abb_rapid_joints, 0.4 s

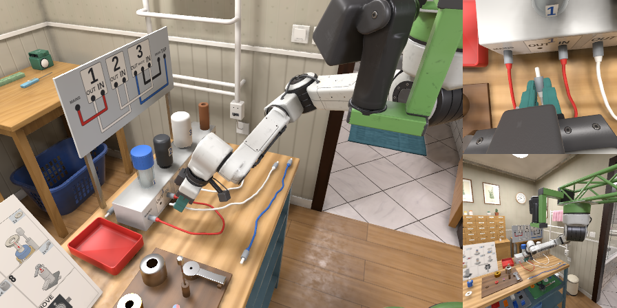R joints 47 70 -115 117 34 -72 79, 848 79 62, 45 5 -89, 10 -100 0, 14. Torso joints 455. Base. Camera 466 644 712, 30 -75 -58, -93 -37 0
MoveAbsJ [47.2,70.1,-114.6,117.2,33.8,-71.8,78.6], vmax, fine, tool0;
g_MoveTo 13.8;
Set_torso [454.8];
Set_base [0.0,0.0,0.0];

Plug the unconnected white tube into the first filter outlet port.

MoveAbsJ [44.5,68.0,-112.6,110.9,33.9,-72.3,80.7], vmax, fine, tool0;
g_MoveTo 0.3;
Set_base [0.1,0.0,0.0];
